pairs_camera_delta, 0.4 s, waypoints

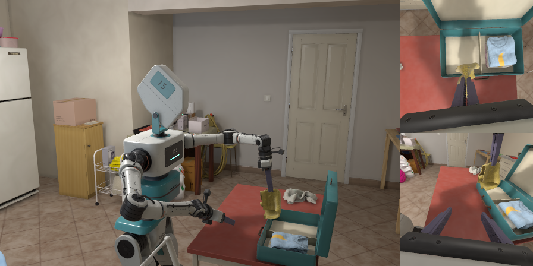R 113 414 1692, 49 38 78, 81 12 -57, 90. L 368 293 1839, 17 98 12, -25 16 -96, 5. Base. Camera 895, 0 -98 -21

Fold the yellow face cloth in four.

R: position x=+0 y=+0 z=+0 | L: position x=+24 y=+0 z=-2 rotation rx=-3.0 ry=-14.3 rz=-3.8 grip=-5 | base forward=+0 left=+0 turn_left=+0.0
